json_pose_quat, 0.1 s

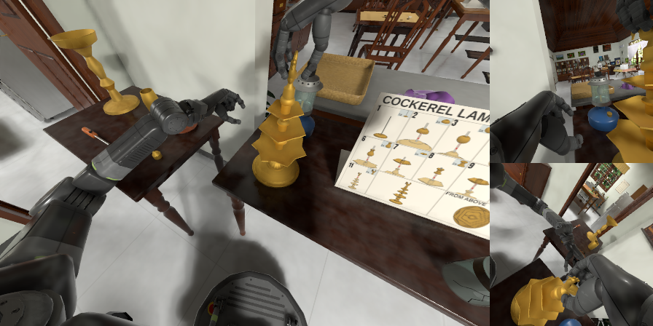R 543 -3 350, 0 0 -100, 6 100 0, 25, tips 15 25 124, 21 65 126, 4 66 125, -12 68 122, -28 62 109. L 620 144 183, 34 -61 -71, -86 9 -50, 24, tips 15 -19 125, 15 -74 126, 6 -43 74, -10 -41 66, -21 -39 59. Base. Camera 168 19 501, 61 16 -78, 21 -98 -4
{"right": {"position": [0.543, -0.003, 0.350], "rotation": [0.002, 0.029, 1.000, -0.002], "gripper": 0.025, "thumb": [0.015, 0.025, 0.124], "index": [0.021, 0.065, 0.126], "middle": [0.004, 0.066, 0.125], "ring": [-0.012, 0.068, 0.122], "little": [-0.028, 0.062, 0.109]}, "left": {"position": [0.620, 0.144, 0.183], "rotation": [0.052, 0.558, -0.738, 0.376], "gripper": 0.024, "thumb": [0.015, -0.019, 0.125], "index": [0.015, -0.074, 0.126], "middle": [0.006, -0.043, 0.074], "ring": [-0.010, -0.041, 0.066], "little": [-0.021, -0.039, 0.059]}, "base": [0.000, 0.000, 0.000]}

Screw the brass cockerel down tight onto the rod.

{"right": {"gripper": 0.018, "thumb": [0.015, 0.029, 0.124], "index": [0.021, 0.059, 0.126], "middle": [0.004, 0.066, 0.124], "ring": [-0.012, 0.064, 0.122], "little": [-0.028, 0.057, 0.109]}, "left": {"index": [0.015, -0.073, 0.126], "middle": [0.007, -0.044, 0.073]}}
